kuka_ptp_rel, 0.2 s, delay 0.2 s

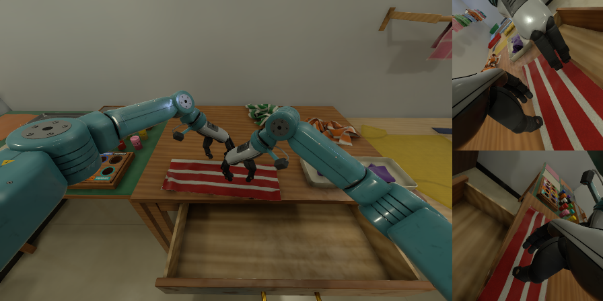R joints 67 22 -52 94 71 -83 -21, 507 -41 895, -3 -7 -100, 21 97 -8, 40, tips 15 20 124, 21 75 125, 4 75 126. L joints 96 12 -95 49 123 -60 -60, 614 28 890, 0 -1 -100, -7 100 -1, 40, tips 15 -19 124, 21 -74 126, 4 -75 125. Torso joints 247. Base. Head 0 42. Camera 176 0 1308, 74 0 -67, 0 -100 0

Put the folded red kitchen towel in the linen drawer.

R: PTP_REL {A1 0.58, A2 -2.90, A3 -0.05, A4 -5.29, A5 2.83, A6 0.42, A7 -8.07}
R: GRIP(40.0)
L: PTP_REL {A1 -0.05, A2 -0.22, A3 0.04, A4 -0.31, A5 -0.01, A6 -0.05, A7 -0.07}
L: GRIP(39.7)
